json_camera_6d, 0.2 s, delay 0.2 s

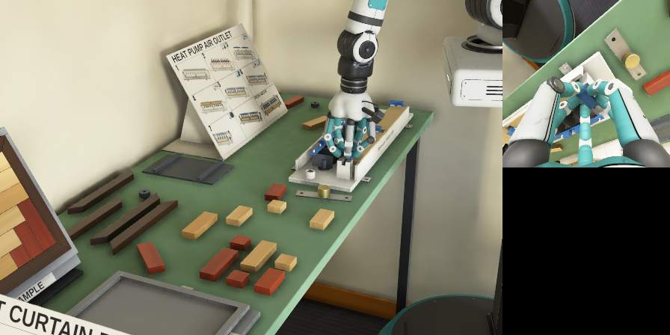R 225 -41 1610, -3 90 43, -90 -21 39, 28, tips 0 -21 146, 16 -6 144, 15 17 147, -15 17 147, -17 -6 145. Base. Camera 688, -3 -92 -40
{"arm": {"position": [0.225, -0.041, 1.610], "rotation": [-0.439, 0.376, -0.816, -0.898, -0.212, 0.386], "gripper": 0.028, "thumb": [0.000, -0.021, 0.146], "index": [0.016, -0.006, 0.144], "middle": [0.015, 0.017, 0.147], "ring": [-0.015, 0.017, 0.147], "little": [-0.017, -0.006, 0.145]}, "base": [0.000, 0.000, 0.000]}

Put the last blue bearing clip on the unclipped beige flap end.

{"arm": {"position": [0.228, -0.038, 1.609], "rotation": [-0.432, 0.380, -0.818, -0.894, -0.302, 0.331], "gripper": 0.013, "thumb": [0.000, -0.015, 0.143], "index": [0.013, -0.006, 0.143], "middle": [0.004, 0.012, 0.142], "ring": [-0.005, 0.012, 0.142], "little": [-0.016, -0.006, 0.145]}, "base": [0.000, 0.000, 0.000]}
